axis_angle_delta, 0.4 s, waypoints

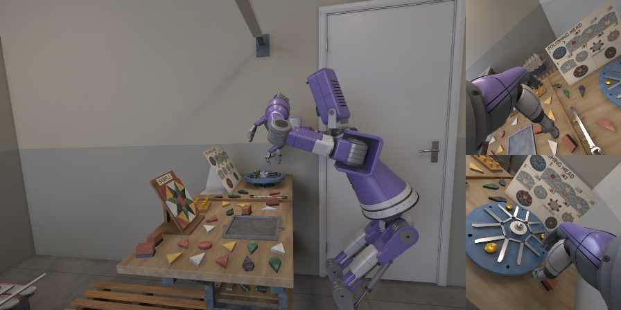R 442 -499 138, 0 0 -100, 98 18 0, 52, tips 15 13 125, 24 80 125, 6 80 125, -10 41 66. L 478 -79 343, 0 0 -100, -100 0 0, 96, tips 15 12 123, 21 -106 124, 4 -106 125, -13 -107 122. Base. Camera 320 1394 480, 21 -97 -15, -98 -21 -5

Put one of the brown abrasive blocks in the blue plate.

right position: 1.1 -3.2 0.0; rotation: 0.00 0.00 -1.00 34.2; gripper: 5.2; thumb: 0.0 0.0 0.0; index: 0.0 0.0 0.0; middle: 0.0 0.0 0.0; ring: 0.0 0.0 0.0
left position: 0.0 0.0 0.0
base: 0.0 0.0 0.0
